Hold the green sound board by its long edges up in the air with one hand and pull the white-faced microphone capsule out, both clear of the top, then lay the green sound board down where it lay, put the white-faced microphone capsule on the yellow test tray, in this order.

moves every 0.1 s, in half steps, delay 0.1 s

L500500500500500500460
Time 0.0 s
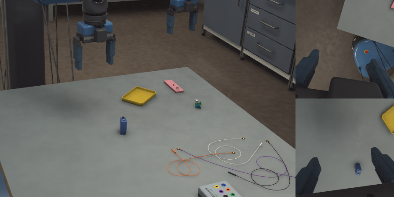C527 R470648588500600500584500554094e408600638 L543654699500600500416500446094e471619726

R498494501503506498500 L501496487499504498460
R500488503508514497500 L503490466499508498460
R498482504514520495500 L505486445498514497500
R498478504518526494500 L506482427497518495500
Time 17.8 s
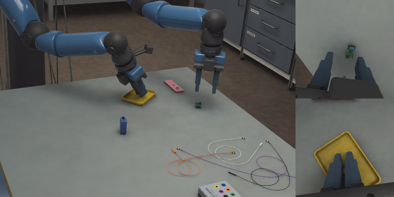C527 R508686624539586531562500422009e416647644 L560672611500600500401500514051e507620671

L537472525500500500536
L520486515
hold
hold
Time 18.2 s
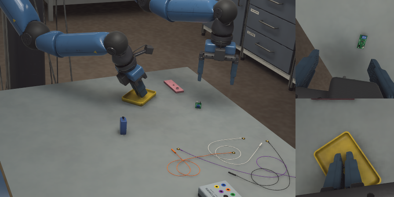C527 R508686624539586531562500422009e416647644 L567667615500600500401500514094e512616673

hold
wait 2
R500500500500500500515
hold
hold
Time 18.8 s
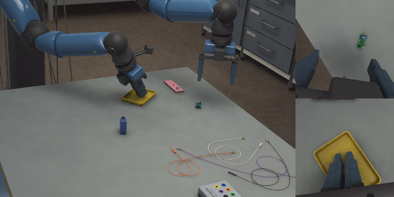C527 R508686624539586531562500422009e416647644 L567667615500600500401500514094e512616672

hold
hold
hold
R500496503
R498490501
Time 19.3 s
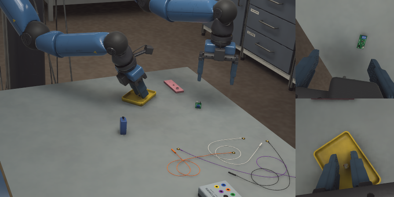C527 R508686624539586531562500422024e416647644 L567667615500600500401500514094e512616672

R498482501
R499472498
R498460497
R495448496
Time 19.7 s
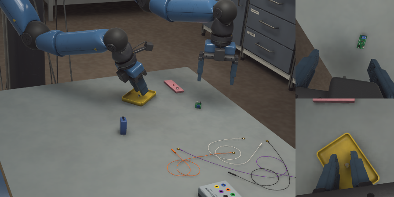C527 R508682624539586531562500422024e416646644 L567667615500600500401500514094e512616672

R492440496500500500540
R490434493500498500540
R490436493500500500540
R493448493500500500540
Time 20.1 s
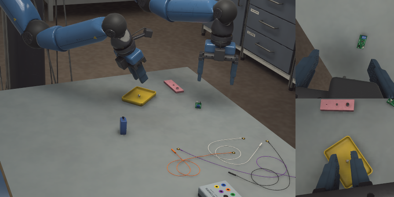C527 R506670623539586531563500422024e418644642 L567667615500600500401500514094e512616672

R495468496501500502540
R497486500501500502540
R498496501500498500532
hold
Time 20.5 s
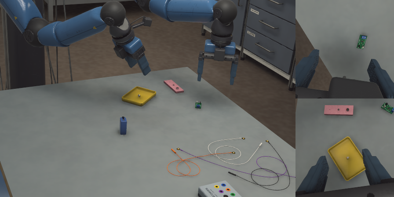C527 R505662622539587531562500422064e419643641 L567667615500600500401500514094e512616672

R500500500500500500500
hold
hold
hold
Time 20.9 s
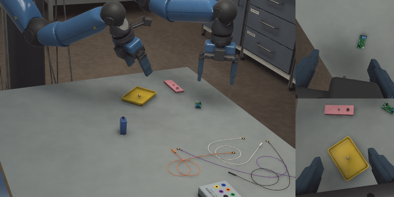C527 R505662622539586532563500422091e419642641 L567667615500600500401500514094e512616672

hold
hold
hold
hold
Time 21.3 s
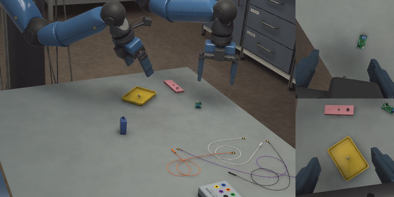C527 R505662622539587532563500422094e419642641 L567667615500600500401500514094e512616672

hold
hold
hold
hold
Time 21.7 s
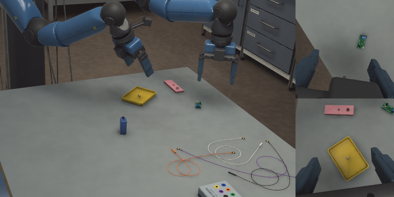C527 R505662622539587532563500422094e419643641 L567667615500600500401500514094e512616672

done
